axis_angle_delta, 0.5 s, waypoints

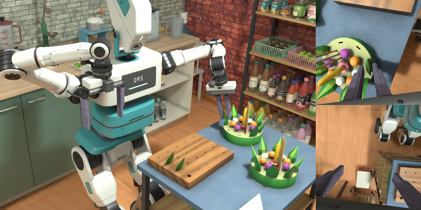R 303 -277 1107, 0 0 -100, 0 100 0, 128. L 357 354 923, 23 11 -97, -88 -41 -25, 22. Base. Camera 1262 -897 1752, -66 60 -46, 66 75 3

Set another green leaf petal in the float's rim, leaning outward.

right position: 0.0 0.0 0.0
left position: 0.3 -6.4 5.4; rotation: -0.47 0.84 0.27 0.3
base: 0.0 0.0 0.0
